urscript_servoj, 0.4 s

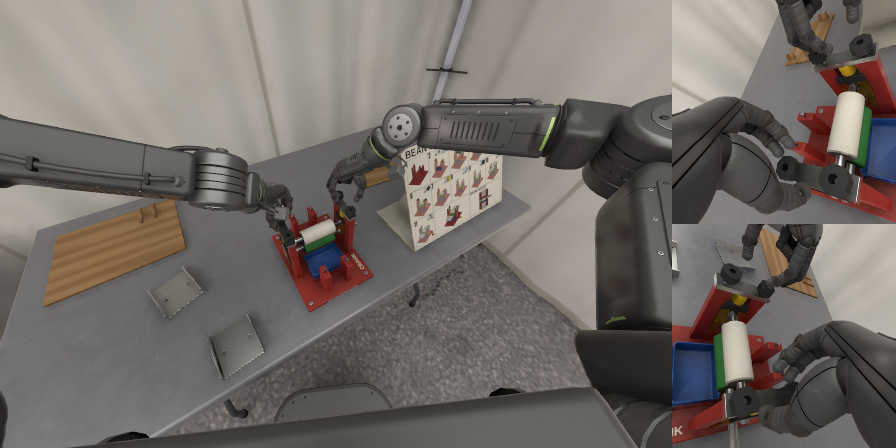R joints 106 39 -110 98 118 -45 -28, 522 -69 956, 0 0 -100, 27 96 0, 31, tips 13 18 104, 20 62 105, 5 61 105, -9 33 56, -18 32 50. L joints 123 38 -125 127 63 -52 81, 468 81 956, 0 1 -100, -94 33 0, 33, tips 13 -16 104, 20 -62 105, 5 -62 105, -8 -34 55, -18 -33 50. Torso joints 664. Base. Camera 131 -7 1330, 64 -6 -77, -9 -100 0
servoj([1.8556, 0.6859, -1.9280, 1.7034, 2.0606, -0.7805, -0.4894]) # right
rq_move(156) # right
set_thumb([0.013, 0.018, 0.104]) # right
set_index([0.020, 0.062, 0.105]) # right
set_middle([0.005, 0.061, 0.105]) # right
set_ring([-0.009, 0.033, 0.056]) # right
set_little([-0.018, 0.032, 0.050]) # right
servoj([2.1529, 0.6582, -2.1840, 2.2200, 1.0931, -0.9025, 1.4191]) # left
rq_move(150) # left
set_thumb([0.013, -0.016, 0.104]) # left
set_index([0.020, -0.062, 0.105]) # left
set_middle([0.005, -0.062, 0.105]) # left
set_ring([-0.008, -0.034, 0.055]) # left
set_little([-0.018, -0.033, 0.050]) # left
set_torso([0.664])
set_base([0.000, 0.000, 0.0000])

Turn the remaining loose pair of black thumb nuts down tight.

servoj([2.0007, 0.6092, -2.1181, 1.7552, 1.8375, -0.5935, 0.0601]) # right
rq_move(151) # right
set_thumb([0.012, 0.016, 0.104]) # right
set_middle([0.005, 0.062, 0.105]) # right
set_ring([-0.009, 0.034, 0.055]) # right
set_little([-0.017, 0.032, 0.050]) # right
servoj([2.1756, 0.7043, -2.2039, 2.2780, 1.1323, -0.7447, 1.1708]) # left
rq_move(149) # left
set_index([0.019, -0.062, 0.105]) # left
set_middle([0.005, -0.063, 0.105]) # left
set_little([-0.018, -0.033, 0.049]) # left
set_base([0.000, 0.000, 0.0004])
